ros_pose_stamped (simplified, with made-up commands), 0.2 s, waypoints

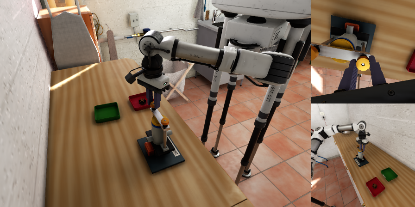R 718 -102 1141, 0 0 -100, 2 -100 0, 24. Base. Camera 1114 306 1561, -57 -57 -60, -70 72 -2
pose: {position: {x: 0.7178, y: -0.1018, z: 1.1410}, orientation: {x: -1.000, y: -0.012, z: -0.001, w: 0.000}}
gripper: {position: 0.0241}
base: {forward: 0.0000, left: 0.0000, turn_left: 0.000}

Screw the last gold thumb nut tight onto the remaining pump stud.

pose: {position: {x: 0.7176, y: -0.1021, z: 1.1404}, orientation: {x: -1.000, y: 0.027, z: -0.001, w: 0.000}}
gripper: {position: 0.0000}
base: {forward: 0.0000, left: 0.0001, turn_left: 0.000}
